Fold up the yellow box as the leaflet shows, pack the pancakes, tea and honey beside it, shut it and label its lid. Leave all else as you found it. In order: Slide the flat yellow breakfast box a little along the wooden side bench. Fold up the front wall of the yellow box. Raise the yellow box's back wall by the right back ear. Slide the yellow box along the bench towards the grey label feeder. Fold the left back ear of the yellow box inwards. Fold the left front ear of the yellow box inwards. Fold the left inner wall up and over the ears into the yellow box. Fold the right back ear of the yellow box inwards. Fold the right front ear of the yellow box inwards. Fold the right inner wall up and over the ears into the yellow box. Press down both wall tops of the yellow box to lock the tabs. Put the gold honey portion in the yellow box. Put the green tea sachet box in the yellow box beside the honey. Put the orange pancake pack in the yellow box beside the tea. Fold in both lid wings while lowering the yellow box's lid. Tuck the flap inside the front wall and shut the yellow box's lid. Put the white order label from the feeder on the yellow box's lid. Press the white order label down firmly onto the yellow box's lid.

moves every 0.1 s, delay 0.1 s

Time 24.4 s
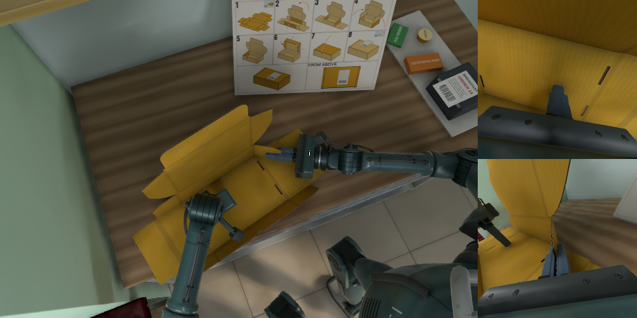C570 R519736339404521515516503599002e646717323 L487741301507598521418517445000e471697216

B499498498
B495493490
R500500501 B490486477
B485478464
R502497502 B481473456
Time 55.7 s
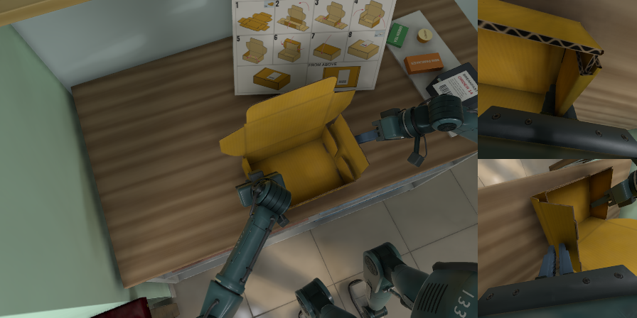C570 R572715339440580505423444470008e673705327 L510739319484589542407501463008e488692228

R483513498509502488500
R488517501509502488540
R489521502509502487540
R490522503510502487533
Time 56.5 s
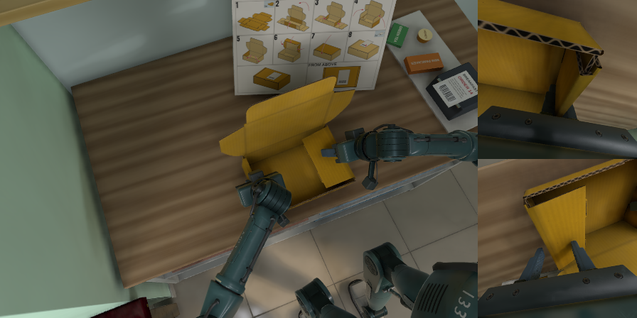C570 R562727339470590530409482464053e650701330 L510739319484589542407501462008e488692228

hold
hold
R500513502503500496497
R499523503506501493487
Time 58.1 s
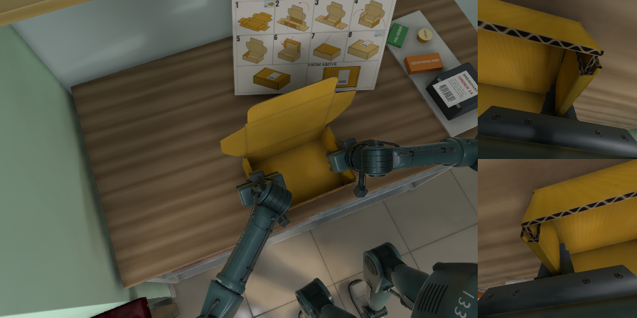C570 R565738341482590541407498463009e648703328 L511739319484589542407501463008e488692228

R503505502500501497500
hold
hold
R503507502502501501509 L499507499501501502509
R503510502504501503500 L499510499503501503500
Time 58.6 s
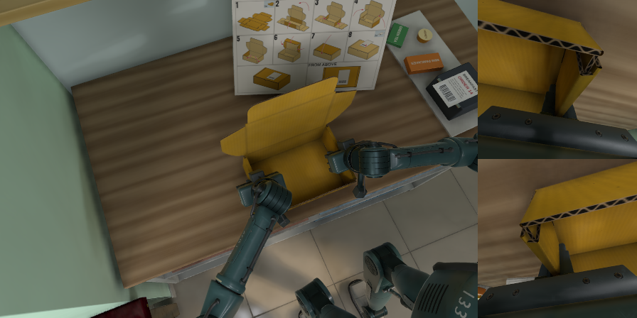C570 R565738341484589542407501463008e647703328 L511739319484589542407501463008e488692228

R503516502 L499515499503501502509
R503522501501501500510 L499522498501500501510
R503529501499501500506 L499529498499500501506
R502533501 L498534498e503508497
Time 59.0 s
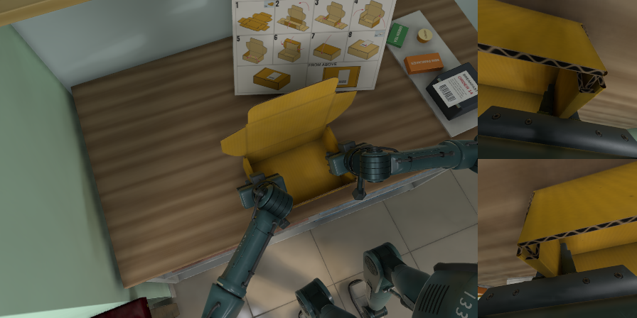C570 R565740341483587545407501463019e648704328 L511740319483587545407501463018e488693226

R503536501 L498537498
R497504503499500499500 L497505503499500499500
L497504504
hold
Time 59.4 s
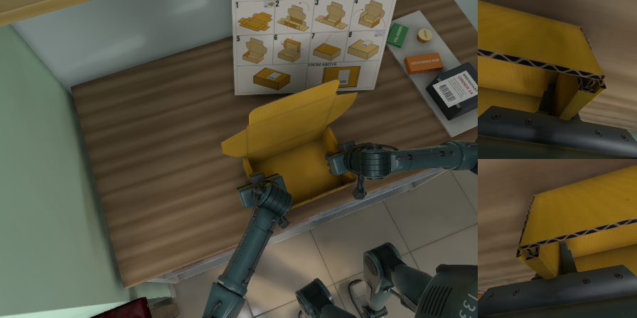C570 R565741340484591539407499463016e647704327 L511741318485590540407501463016e488692228

R502503501504500502500
hold
R501505501
R501501500501500501508 L499501499501500501508
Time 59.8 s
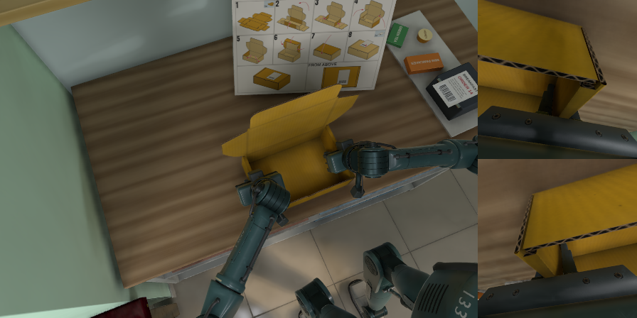C570 R564740341482589542407499463016e647704328 L510740320484589543407501463016e488692228

R503480498500500500500 L500481496500500501500
R506456496499500499511e497482509 L501457492499500500505
R512444497498500499500e499476512 L500443488498501498500
R520450502497501499504e508470516 L497446483497503494500
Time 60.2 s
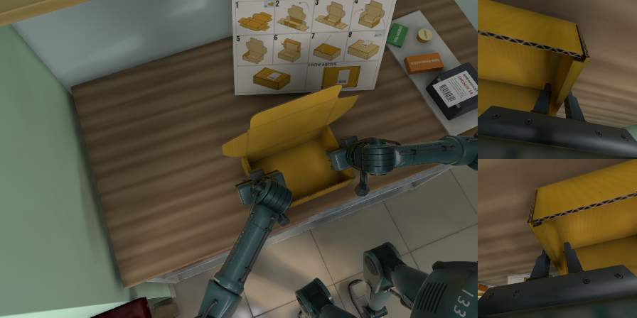C570 R565731340483589541407499463027e647701329 L510732318484590542407501463026e487689227

R533469514497502499500e529469518 L488457474496508486500
R545486525497503499504e545479512 L479466465496513478500
R551496529497504499500e551491504 L475471461497515473500
R552499530497504499503e551495498 L476474462499514473500
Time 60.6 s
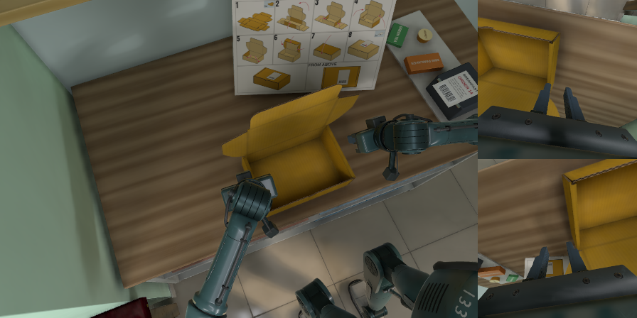C570 R579716346485591538406499466035e658689336 L505712307506593537405517474026e482679216

R552500531497505500500e550495494 L485483476500509482500
R551500531497505500504e548492492
R552500531497504499500 L501501500499501499500
R552499531497504499504 L500501501
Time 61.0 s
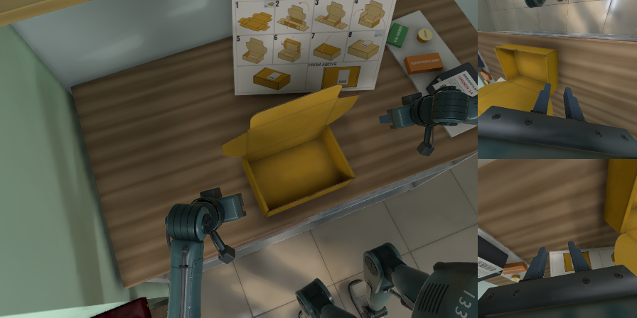C570 R601716359488593535404498473042e680687334 L499704297535587534410541486026e481674205

R551499530497505499500
R551500530498505499504
R551500531498504499500
R552499530497504499504
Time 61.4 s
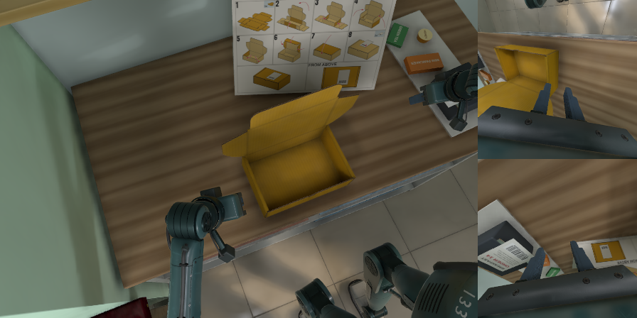C570 R624715373491595531402498479050e696682329 L499704297535587534410541486026e481675205

R551499530497505500500
R551499530498505500504
R552499531498504499500
R552499531498504499504e509491495
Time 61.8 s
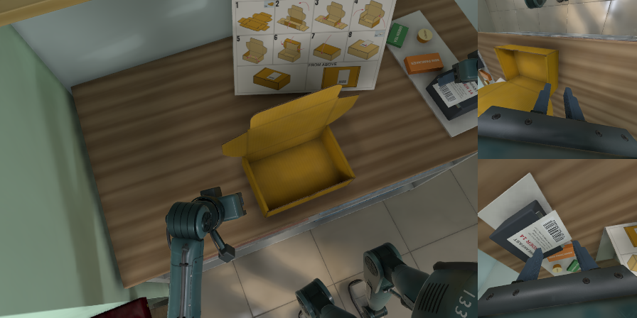C570 R646715386493596528401497486058e706678324 L499704297535587534410541486026e481675205

R551499530498505499500e505491498
R551499530498505499504
R551499530498505499500
R548499528498504499500
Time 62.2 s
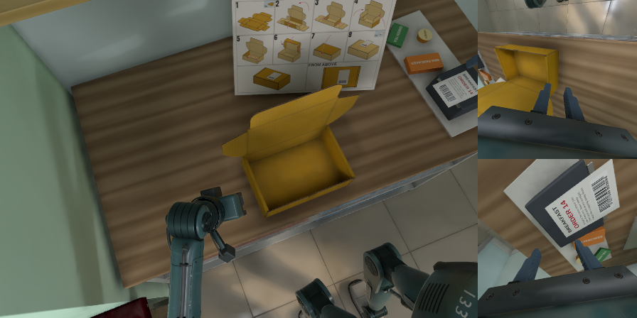C570 R669714400496597524400498493066e708675323 L499704297535587534410541486026e481674205

R529500517499502499500
R509500506500501499500
hold
hold
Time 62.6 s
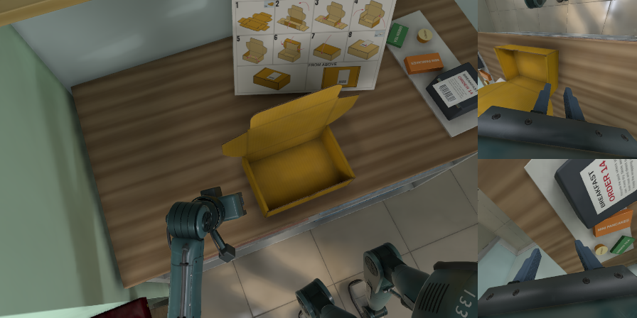C570 R682714407498597522400498496066e705674325 L499704297535587534410541486026e481675205

hold
hold
L500500499
hold
hold
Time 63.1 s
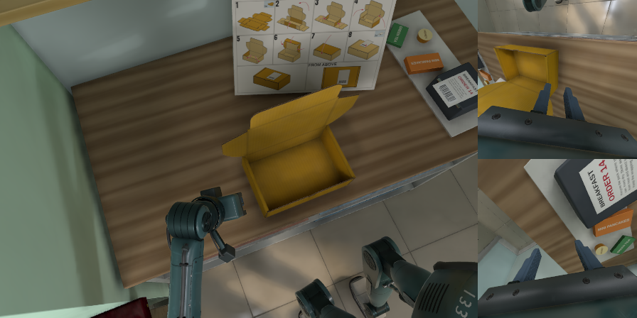C570 R682714407498597522400499497066e705674325 L499704297535587534410541486026e481674205

hold
B503498505
B510492519
B519485537
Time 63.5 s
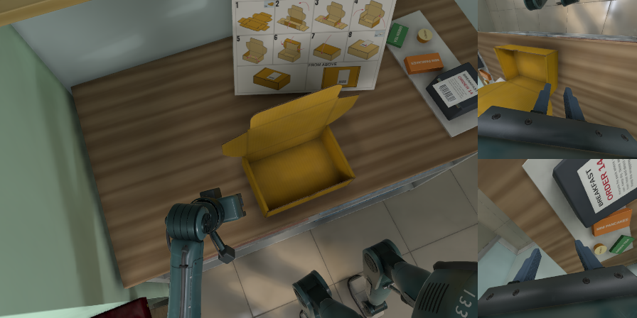C570 R680714409498597523400499496066e705674326 L498704296535587534410541485026e482674205

B527479551
B530477556
B528479552
B521484539
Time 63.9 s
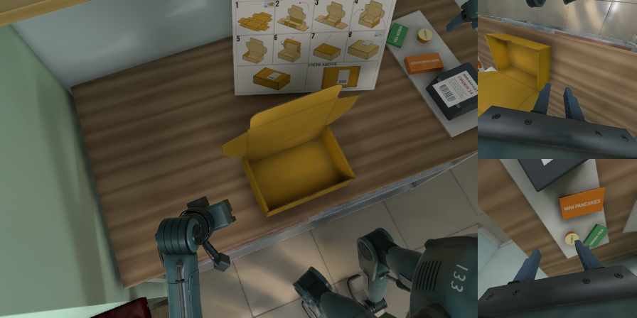C570 R654714431494597522402499481066e693674350 L491704293529587539413541472026e488674200

R500498499 B511492520
hold
hold
hold
